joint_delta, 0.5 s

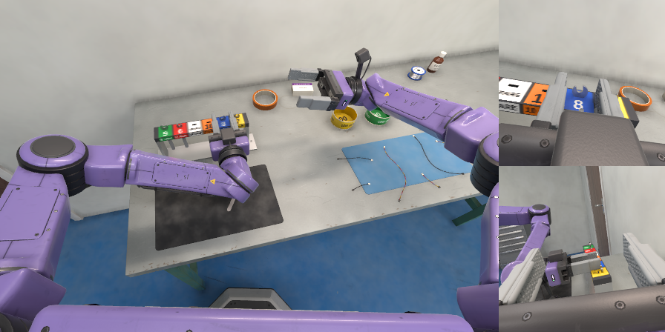R joints 92 35 62 59 60 -98 97, 601 -107 226, -13 98 16, 99 13 0, 94. L joints 81 24 69 106 -148 -125 155, 587 84 129, 97 25 0, 25 -97 0, 36. Torso joints 697. Camera 121 1 601, 55 1 -83, 2 -100 0

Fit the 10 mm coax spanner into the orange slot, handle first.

R501501500502500501499500 L512518541574558468466500
